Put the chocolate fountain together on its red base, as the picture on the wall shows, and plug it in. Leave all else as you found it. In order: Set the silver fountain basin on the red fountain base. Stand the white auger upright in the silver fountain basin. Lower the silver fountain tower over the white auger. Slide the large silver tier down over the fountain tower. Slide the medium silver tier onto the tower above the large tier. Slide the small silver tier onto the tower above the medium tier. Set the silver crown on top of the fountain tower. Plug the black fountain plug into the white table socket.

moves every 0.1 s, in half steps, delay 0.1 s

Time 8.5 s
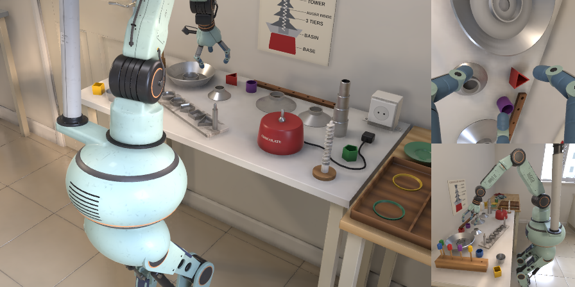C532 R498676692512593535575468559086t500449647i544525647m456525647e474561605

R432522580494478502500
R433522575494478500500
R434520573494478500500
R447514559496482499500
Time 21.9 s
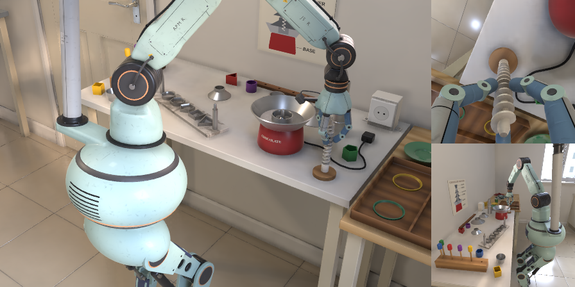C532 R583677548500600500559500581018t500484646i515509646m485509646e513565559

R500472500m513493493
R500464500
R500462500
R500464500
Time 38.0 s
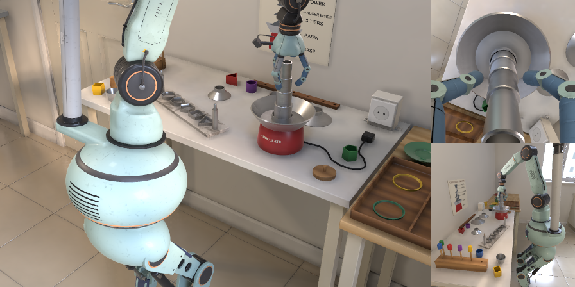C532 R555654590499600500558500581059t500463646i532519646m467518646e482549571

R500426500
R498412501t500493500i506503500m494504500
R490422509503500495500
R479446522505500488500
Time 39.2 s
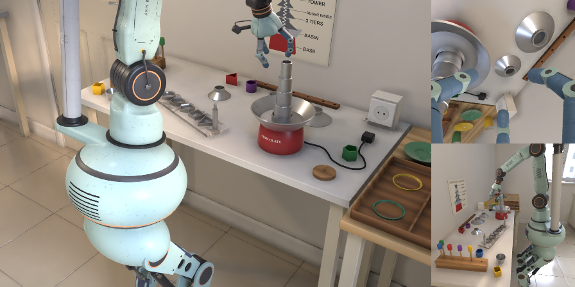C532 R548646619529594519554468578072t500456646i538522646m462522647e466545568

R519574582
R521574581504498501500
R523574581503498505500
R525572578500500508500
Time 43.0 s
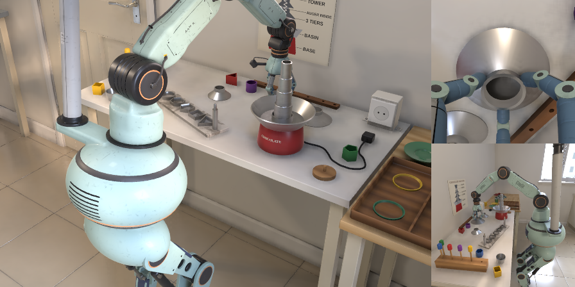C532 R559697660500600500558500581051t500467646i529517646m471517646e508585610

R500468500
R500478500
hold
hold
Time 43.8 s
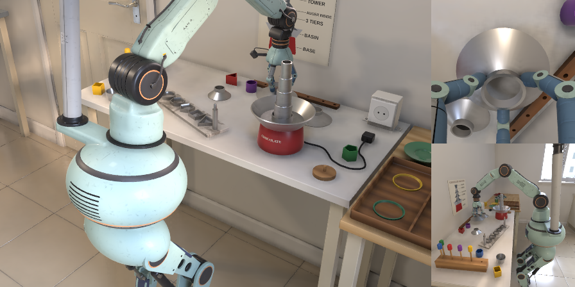C532 R559687659500600500558500581051t500467646i529517646m471517646e506581608

R500408467
R499400457
R498400453
R497402449
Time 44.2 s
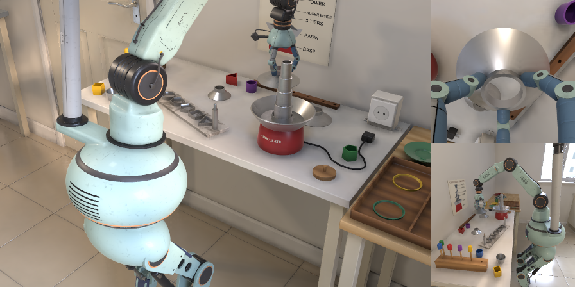C532 R558667651501600501558499581051t500467646i529517646m471517646e500570600

R497404443
R496408439
R495412435
R496414431
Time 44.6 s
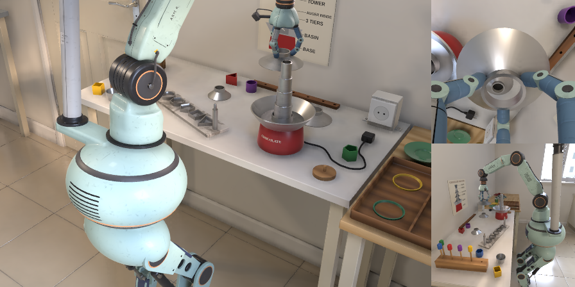C532 R557647639500600501558499581051t500467646i529517646m471517646e493560589

R497418426
R496424422
R497428416
R497436410m519488492
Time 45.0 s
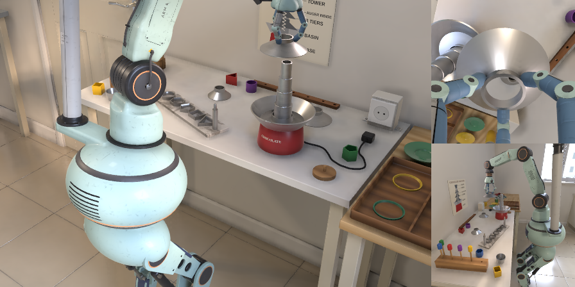C532 R557630622500600501558499581051t500467646i529517646m471517646e485552579

R496448406
R495464400
R496480398
R497512416
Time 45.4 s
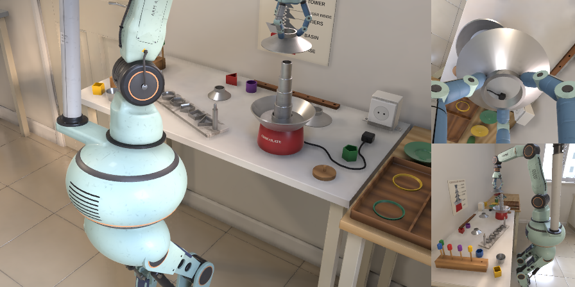C532 R555620601500600501558499581051t500467646i529517646m471517646e476547571

R498540438
R500554467
R501554487
R499550498
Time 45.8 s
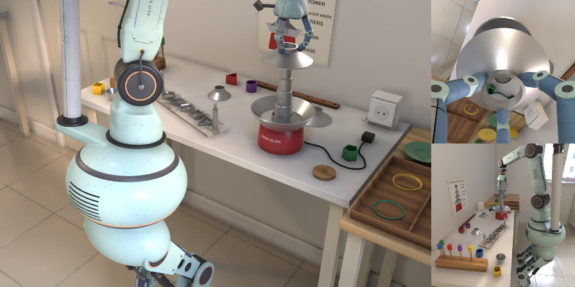C532 R555628590500600501558499581051t500467646i529517646m471517646e473546568

R500546500
R500544500
R500538500
R501522502
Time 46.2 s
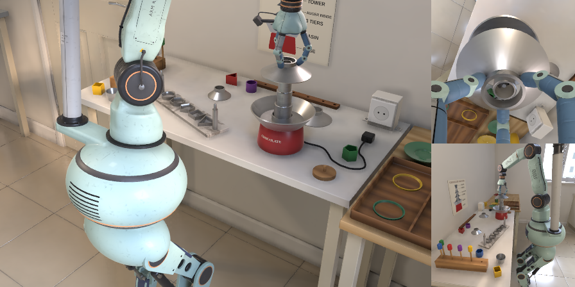C532 R555638590500600500558500581051t500467646i529517646m471517646e476547569

hold
hold
hold
R500520500501500498500
R498544501
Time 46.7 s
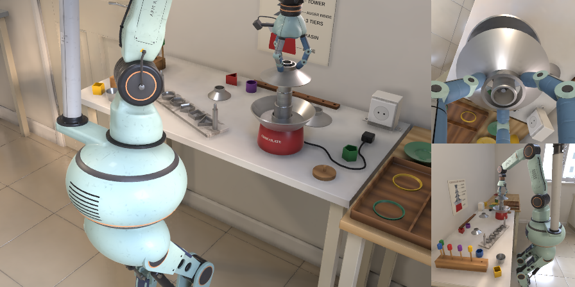C532 R555640590500600500558500581051t500467646i529517646m471517646e477547569

R498562501
R500566500
R500556500
R500540500
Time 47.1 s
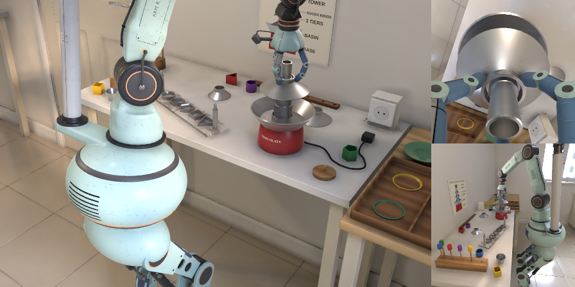C532 R555652590501600501558499581051t500467646i529517646m471517646e481549570

R500530500
R500524500
R500514500
hold
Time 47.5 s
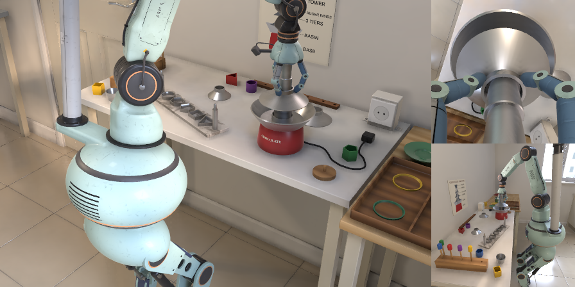C532 R555660590501600501558499581051t500467646i529517646m471517646e484550572

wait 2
Rt500507498i490495497m510494497
R500498500t500499500i499500500m501500500
Rt500498500i502501500m498501500
R500498500t500496500i504502500m497502500
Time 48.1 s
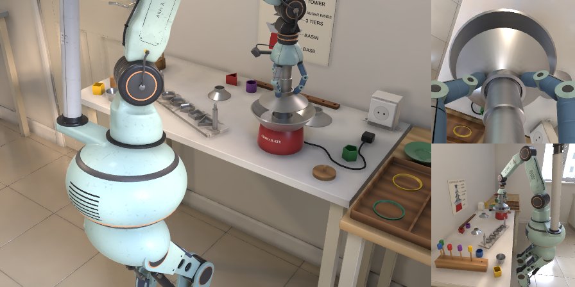C532 R555660590501600501558498581053t500466646i530517646m470517646e484550572

Rt500491500i508504500m492504500
Ri507504500m492505500
Rm495503500
hold
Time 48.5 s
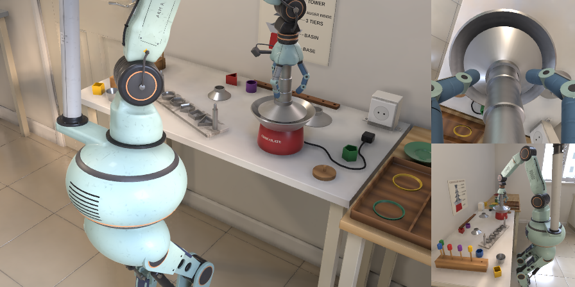C532 R555660590501600501558498581069t500457646i537521646m463521646e484550572

R500496500
R500476500
R500452500
R500424500
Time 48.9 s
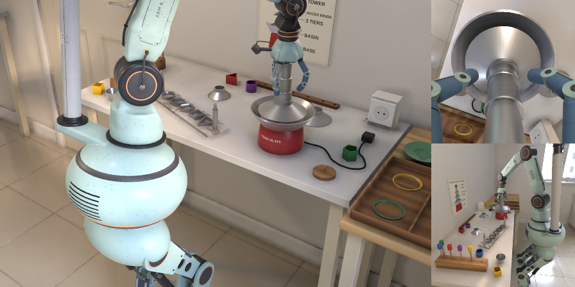C532 R555657590501600501558498581071t500456646i538522646m462522646e483550571

R500406500
R502400501501500498500
R505412505503500495500
R527430524505500486500t500504500i494497500m506497500
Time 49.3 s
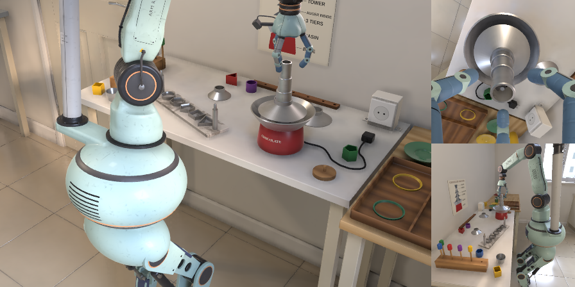C532 R555637591503600502558497581071t500456646i538522646m462522646e475547569

R551450545508500477500t500503501i497499501m503499501
R565482559512500474500t500506500i492496499m508496499
R569512567513500472500t500500501i500499500m501500500
R563542568515500471500i501500500m499500500
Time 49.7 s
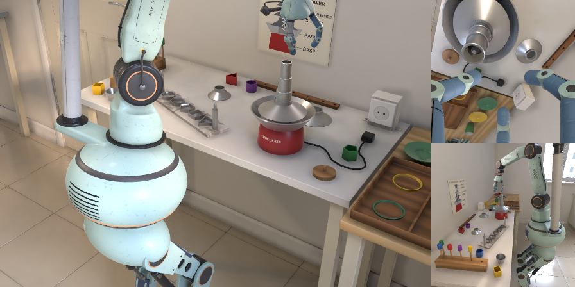C532 R567629601519598508557482580061t500461646i532519646m468519646e475547569

R554562564515500471500t500499500
R546578558513500478500
R539586554511500485500
R536592551508500490500
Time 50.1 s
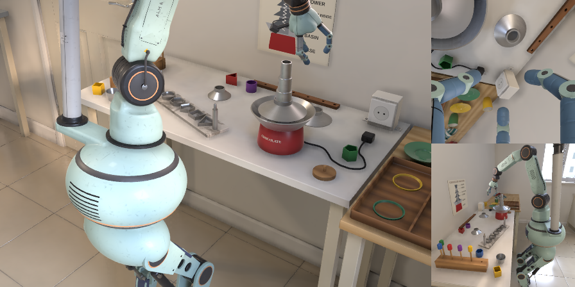C532 R579642614535592517552465578064t500460647i534520646m466520647e482550573

R531598548505498497500
R526600545501498502500
R526600543498500507500
R523598541497500511500
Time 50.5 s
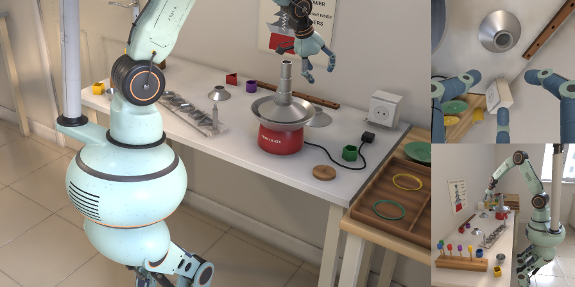C532 R586663625536591519552464577064t500460647i534520646m466520647e495557581

R520592536495500514500
R516574529495500514500
R511554520496500509500
R505528511497500505500
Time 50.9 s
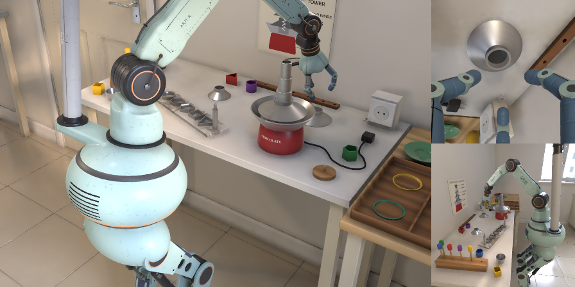C532 R590680632527595515555472579064t500460647i534520646m466520647e509570589

hold
hold
hold
R502510499496500507500
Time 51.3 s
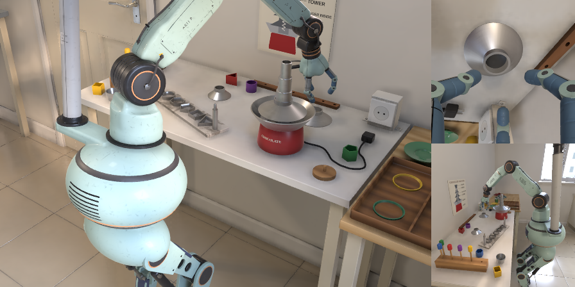C532 R590683633526596514555473579064t500460647i534520646m466520647e511573591

R502524501491500515500
R504534501489500521500
R504538501486500524500
R502542501486500524500
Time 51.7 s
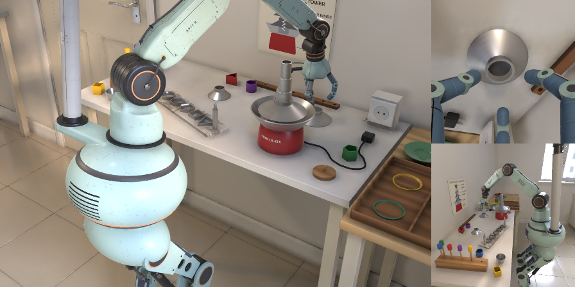C532 R590688633514599508558485580064t500460647i534520646m466520647e515579593

R502546501488500524500
R502542499491500515500
R502536499
R500520500
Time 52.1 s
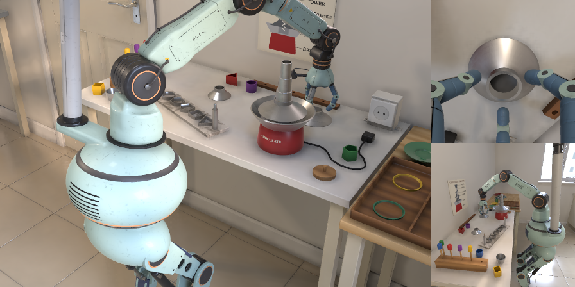C532 R590697633500600500559500581064t500460647i534520646m466520647e523592597

R498506501500500500500
hold
Rt500506500i495497500m505497500
Rt500502500i498499500m502499500
Rt500507499i491495498m509495498
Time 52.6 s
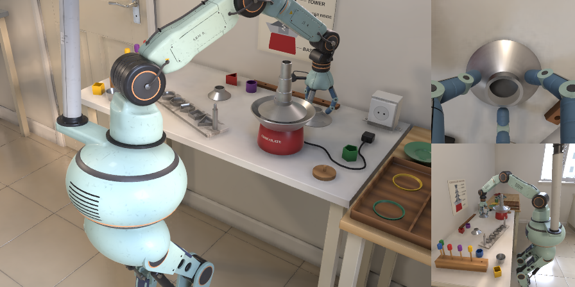C532 R590699633500600500559500581062t500461647i534519646m466519647e524594597

Rt500505500i496498500m504498500
Rm504498500
Rt500504501i498499501m503498501
Rt500504500i497498500
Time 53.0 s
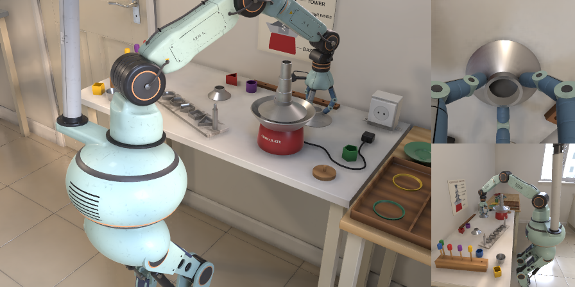C532 R590699633500600500559500581049t500468646i528516646m472516646e524594597

Rt500505498i494497498m506497498
Rt500510496i487493495m513492495
Rt500516493i480488491m520488490
R500498500t500515494
R500484500m519489491
R500470500
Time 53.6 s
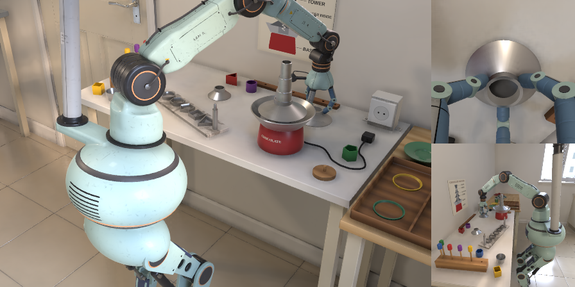C532 R590699633500600500559500581043t500471646i526515646m475515646e524594597

R502464499
R502468499m518489492
R500480500
hold
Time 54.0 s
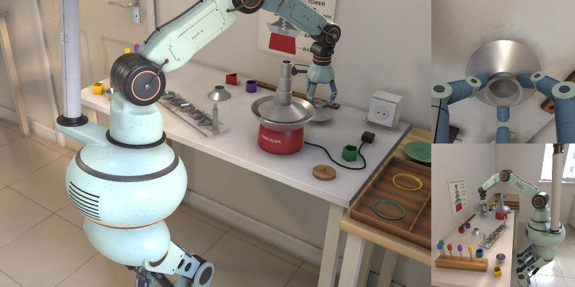C532 R590692633500600500559500581043t500471646i526515646m475515646e522590596

hold
hold
R498476499
R495448495
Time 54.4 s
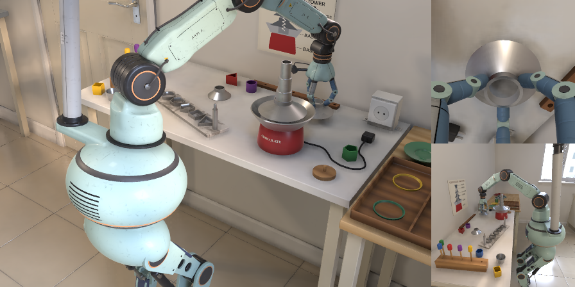C532 R590691633500600500559500581043t500471646i526515646m475515646e522590596

R491420488
R487404483
R482396478
R476396473
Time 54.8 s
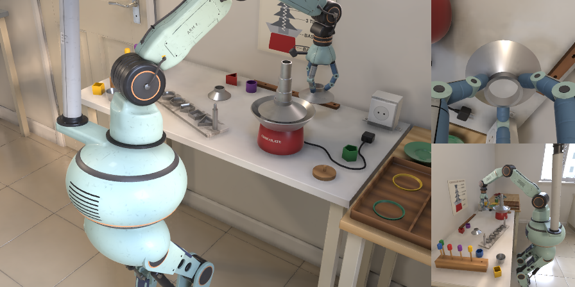C532 R588673630500600500559500581043t500471646i526515646m475515646e517581593

R473396468
R470400464
R467402461
R464404456
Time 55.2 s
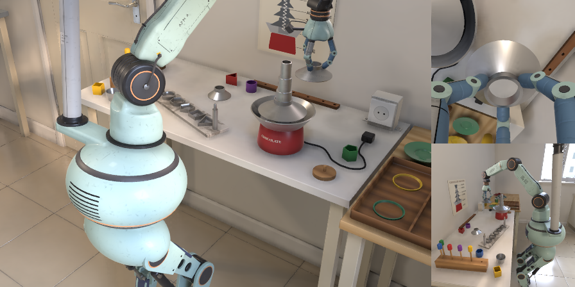C532 R582651623500600500559500581043t500471646i526515646m475515646e508568587

R460408450
R457414445
R451422440
R448430435
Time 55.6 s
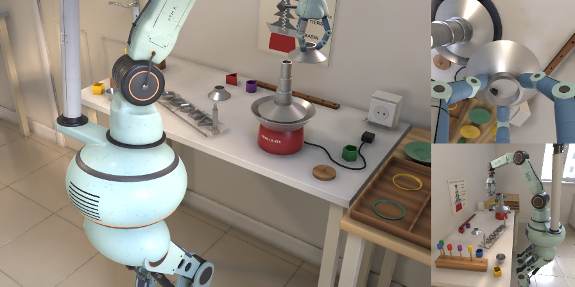C532 R573632612500600500559500581043t500471646i526515646m475515646e495557579

R442442428
R439460425
R445490434
R457520445
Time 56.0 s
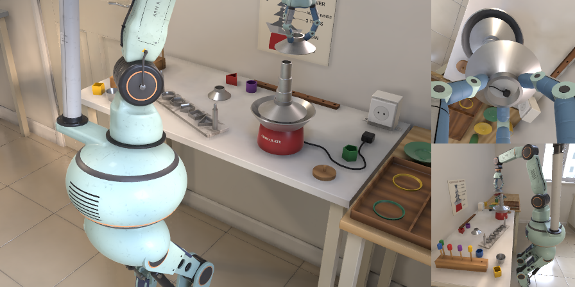C532 R560621596501600500559499581043t500471646i526515646m475515646e480548571

R475544467
R490558486
R499556498
R501550502
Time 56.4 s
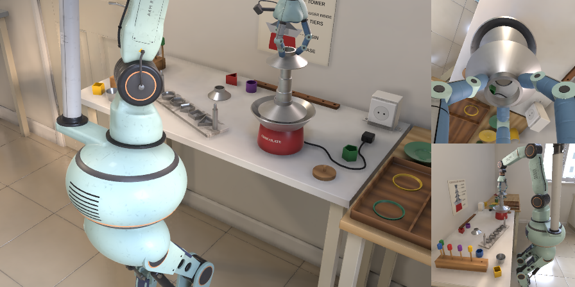C532 R555631590500600500559500581043t500471646i526515646m475515646e474546568

R500544500
R500538500
R500522500
hold
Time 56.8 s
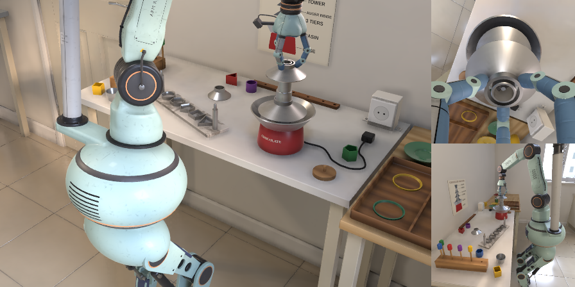C532 R555640590500600500559500581043t500471646i526515646m475515646e477547569

hold
hold
R500514500502500499500
R500526500
R500530500
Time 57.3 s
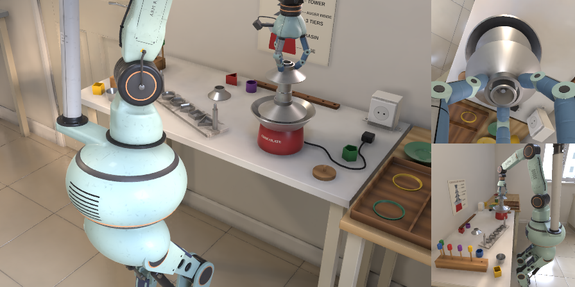C532 R555641590500600500559500581043t500471646i526515646m475515646e477547569

R498528501
R500528500
R500530500
R500538500
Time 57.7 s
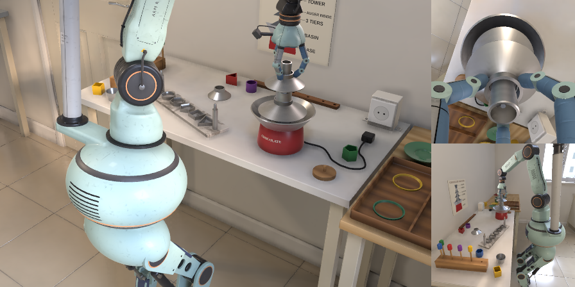C532 R555648590500600501559499581043t500471646i526515646m475515646e479548570

R500542500
R500536500
R499524498
R499512498
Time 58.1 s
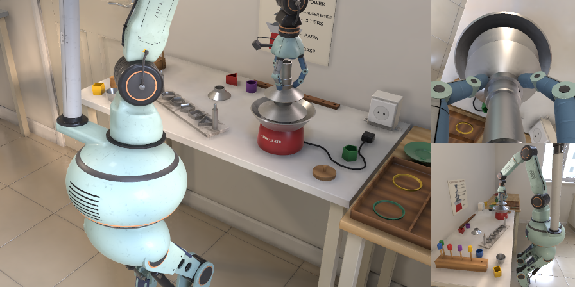C532 R555656590500600501559500581043t500471646i526515646m475515646e483550571

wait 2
R500500500t500507498i490494497m510494497
R500498500t500499500i500499500m501500500
Rt500498500i502501500m498501500
Rt500496500i503502500m497502500
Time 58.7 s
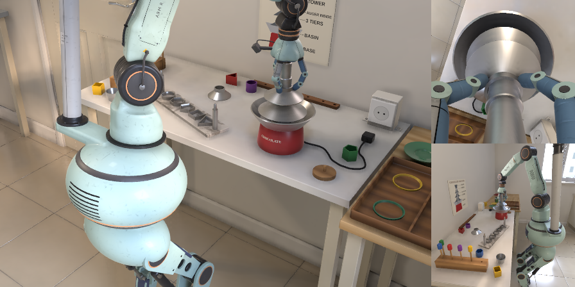C532 R555657590500600501559499581045t500470646i526515646m474515646e483550571

Rt500492500i507505500m492505500
Rt500491500i507505500m492505500
Rt500494500i505503500m494503500
hold
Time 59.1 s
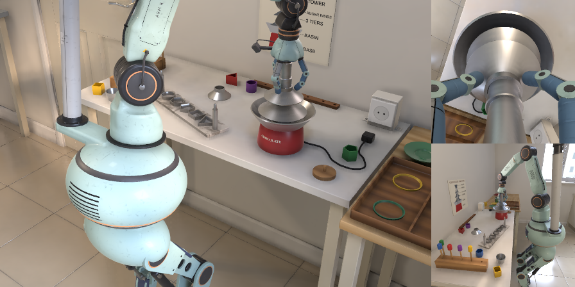C532 R555657590500600501559499581060t500462646i532519646m468519646e483550571

R500496500
R500476500
R500448500
R500420500
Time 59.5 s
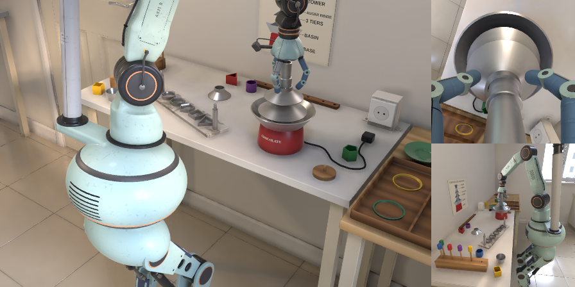C532 R555655590500600501559499581064t500460646i534520646m465520646e482549571

R498406501t500503500i498498500m503499500
R495412505501500498500t500504500i495497499m505497499
R487430514504500493500i498499500m502499500
R467460540507500486500t500505499i493496499m507496499
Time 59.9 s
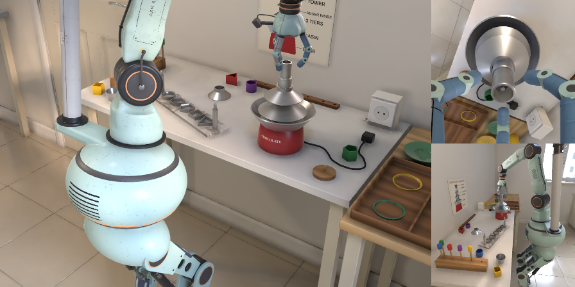C532 R555637591501600501559498581060t500462646i533519646m467519646e475547569

R449490565508500481500t500500501i500500501m500500501
R443516581511500485500t500499501i501501501
R444534587512500491500
R449544588512498491500m498501500
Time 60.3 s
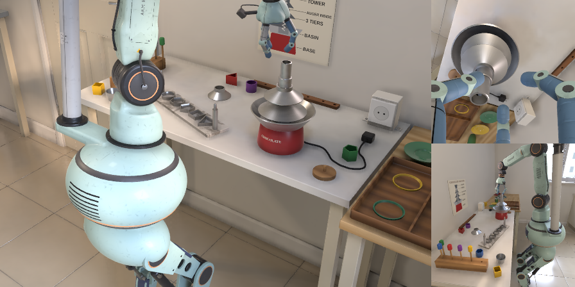C532 R545633603513599507558487580055t500464647i530517646m470518646e463544566

R451550587514498490500
R451554587518500491500
R454558584518500491500
R456560584517498494500
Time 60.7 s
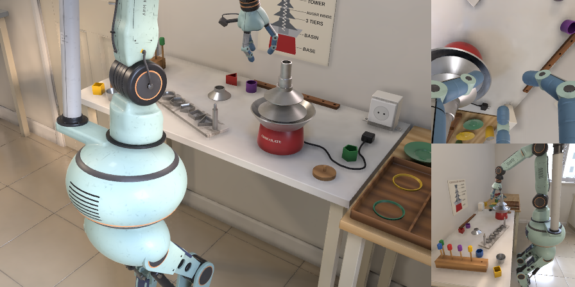C532 R535643622520597516556475579058t500463647i532519647m468518647e461544565

R456562586515498496500
R457564588515498500500
R457564588513498503500
R460562585510498506500
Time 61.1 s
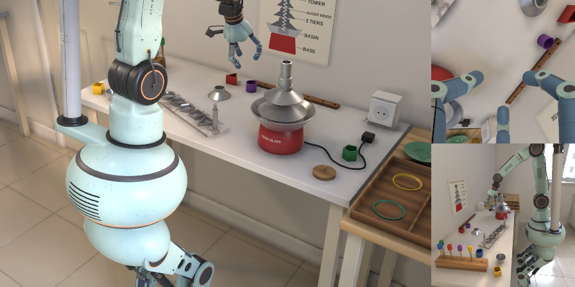C532 R525656641523594526555465576058t500463647i532519647m468519646e466546571

R460562585504498507500
R458564585502498508500
R458564585500498508500
R460564583498498509500
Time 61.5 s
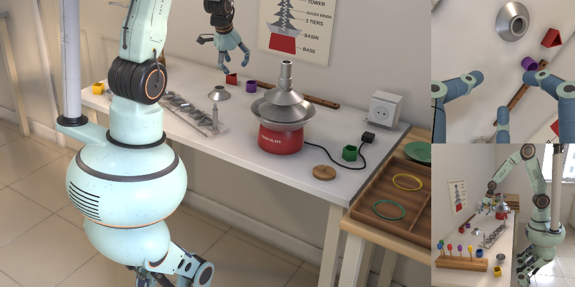C532 R517669659519594530555465575058t500463647i532519647m468519646e473551586

R461560580496498509500
R467548564496500507500
R477536545497500505500
R488518524
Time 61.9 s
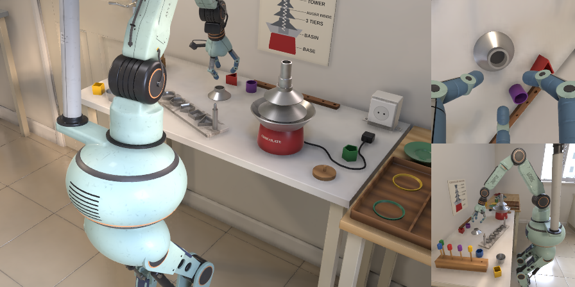C532 R508681675513595527557471577058t500463647i532519647m468519646e477560602

R496506507
R500500500
hold
R500502500
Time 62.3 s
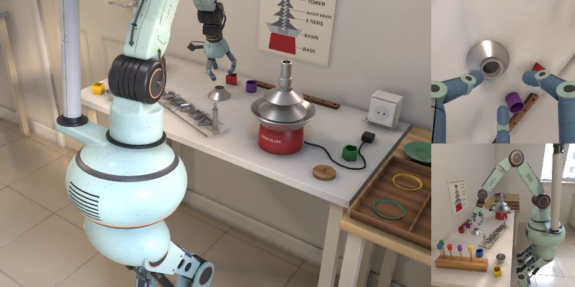C532 R507684678512596527557471577058t500463647i532519647m468519646e478562605

R502510499493500504500
R502522499484500508500
R502532501478500510500
R502540501474500511500
